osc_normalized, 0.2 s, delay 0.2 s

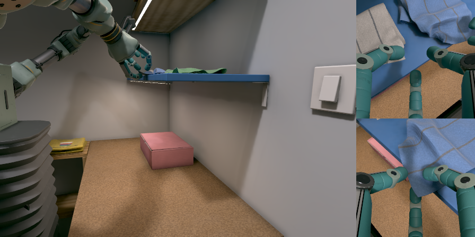R 529 -44 417, 58 57 -58, 40 -82 -41, 24, tips 0 -21 145, 17 10 145, -17 10 145. L 540 103 472, 63 -43 -64, -22 -90 38, 36, tips 0 26 146, 22 -13 147, -23 -13 147. Base. Camera 410 -805 385, 31 94 -17, 95 -31 1

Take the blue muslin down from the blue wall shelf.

[-0.010, -0.007, -0.002, 0.000, 0.000, 0.000, 0.79, 0.000, 0.010, 0.001, -0.016, -0.008, -0.004, 0.025, -0.012, -0.002, 0.000, 0.000, 0.000, 0.000, 0.000, 0.000, 0.50, 0.000, 0.000, 0.000, 0.000, 0.000, 0.000, 0.000, 0.000, 0.000, 0.000, 0.000, 0.000]
